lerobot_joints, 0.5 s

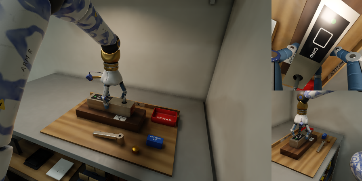R joints -8 36 -10 83 7 61 6, 590 11 90, 0 0 -100, 99 -16 0, 60, tips 0 -50 147, 26 18 145, -26 19 145. Torso joints 453. Camera 56 -186 411, 89 15 -43, 19 -98 4
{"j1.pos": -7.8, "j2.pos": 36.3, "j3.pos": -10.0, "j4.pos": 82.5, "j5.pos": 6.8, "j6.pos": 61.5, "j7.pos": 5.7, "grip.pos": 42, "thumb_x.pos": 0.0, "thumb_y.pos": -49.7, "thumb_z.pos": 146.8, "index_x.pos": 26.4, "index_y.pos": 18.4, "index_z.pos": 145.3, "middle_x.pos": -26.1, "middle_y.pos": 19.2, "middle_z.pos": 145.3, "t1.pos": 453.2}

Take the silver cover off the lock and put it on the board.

{"j1.pos": -8.0, "j2.pos": 31.5, "j3.pos": -10.4, "j4.pos": 74.8, "j5.pos": 5.7, "j6.pos": 73.9, "j7.pos": 6.8, "grip.pos": 32, "thumb_x.pos": 0.0, "thumb_y.pos": -31.7, "thumb_z.pos": 144.4, "index_x.pos": 24.2, "index_y.pos": 5.1, "index_z.pos": 143.2, "middle_x.pos": -24.3, "middle_y.pos": 4.7, "middle_z.pos": 142.3, "t1.pos": 453.3}
